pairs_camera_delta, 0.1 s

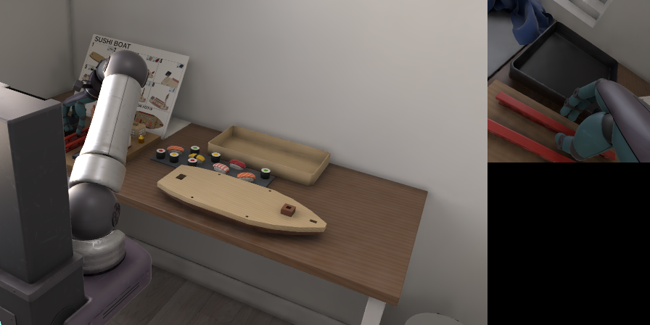R -541 -108 1530, -16 93 34, -90 -28 34, 25, tips 15 27 124, 24 67 125, 7 67 125, -10 40 66, -21 39 60. Base. Camera 721, 10 -88 -46

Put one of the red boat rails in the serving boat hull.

position x=+0 y=+4 z=+2 rotation rx=+0.0 ry=-0.3 rz=-0.2 grip=+1 thumb thumb_x=+0 thumb_y=+0 thumb_z=+0 index index_x=+0 index_y=+0 index_z=+0 middle middle_x=+0 middle_y=+0 middle_z=+0 ring ring_x=+0 ring_y=+0 ring_z=+0 little little_x=+0 little_y=+0 little_z=+0 | base forward=+0 left=+0 turn_left=+0.0
